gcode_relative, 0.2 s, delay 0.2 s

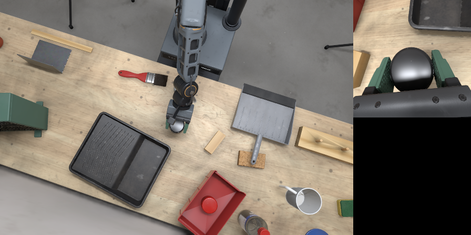R 501 83 106, 71 5 -71, 8 -100 0, 61. Camera 629 126 1173, -15 -5 -99, -32 95 0

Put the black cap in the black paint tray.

G91 G1 X17.0 Y-7.7 Z7.6 A-0.2 B0.3 C1.6 S58.0
